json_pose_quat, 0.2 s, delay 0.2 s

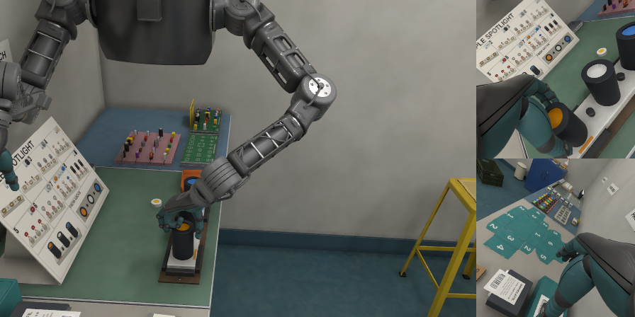R 679 -162 1163, 0 0 -100, 100 0 0, 96, tips 15 -12 123, 21 106 124, 4 106 125, -13 107 122. L 435 132 930, 0 0 -100, 32 95 0, 69, tips 15 -5 124, 24 -89 126, 6 -89 125, -10 -40 66. Base. Camera 1300 267 1626, -88 0 -48, -3 100 5
{"right": {"position": [0.679, -0.162, 1.163], "rotation": [0.000, 0.707, 0.707, 0.000], "gripper": 0.096, "thumb": [0.015, -0.012, 0.123], "index": [0.021, 0.106, 0.124], "middle": [0.004, 0.106, 0.125], "ring": [-0.013, 0.107, 0.122]}, "left": {"position": [0.435, 0.132, 0.930], "rotation": [0.000, -0.160, -0.987, 0.001], "gripper": 0.069, "thumb": [0.015, -0.005, 0.124], "index": [0.024, -0.089, 0.126], "middle": [0.006, -0.089, 0.125], "ring": [-0.010, -0.040, 0.066]}, "base": [0.000, 0.000, 0.000]}

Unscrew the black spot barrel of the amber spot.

{"left": {"position": [0.436, 0.130, 0.930], "rotation": [0.001, -0.584, -0.812, 0.004], "ring": [-0.010, -0.040, 0.065]}}
